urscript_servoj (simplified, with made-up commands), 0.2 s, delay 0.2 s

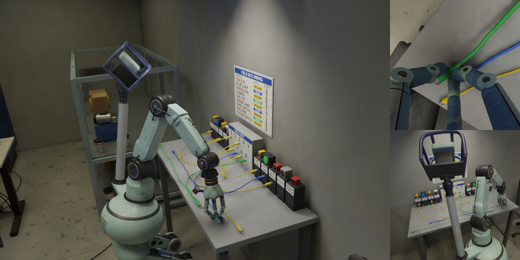R joints 66 12 117 5 34 -76, 156 -435 34, -2 -25 -97, 99 13 -6, 5, tips 0 -22 145, 3 0 145, -6 1 146. Torso joints 149. Base. Camera -449 -1506 937, 41 84 -37, 88 -46 -7
servoj([1.1445, 0.2147, 2.0389, 0.0890, 0.5886, -1.3287])
rq_move(247)
set_thumb([0.000, -0.022, 0.145])
set_index([0.003, 0.000, 0.145])
set_middle([-0.006, 0.001, 0.146])
set_torso([0.149])
set_base([0.000, 0.000, 0.0000])

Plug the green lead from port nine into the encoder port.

servoj([1.1279, 0.1732, 1.9768, 0.1332, 0.6714, -1.5106])
rq_move(216)
set_thumb([0.000, -0.003, 0.136])
set_index([-0.023, -0.013, 0.124])
set_middle([0.023, -0.014, 0.122])
set_base([0.000, 0.000, 0.0001])
